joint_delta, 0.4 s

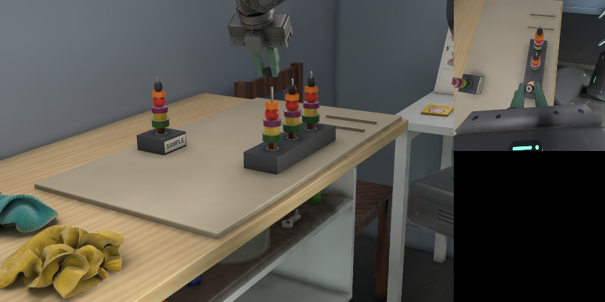R joints -53 28 93 -29 74 -55, 434 236 216, 25 -43 -87, -86 -50 0, 18. Torso joints 477. Base. Camera -524 1080 461, 75 -58 -31, -62 -79 -3

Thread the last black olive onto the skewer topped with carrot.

R505501521495482507499 B500500500
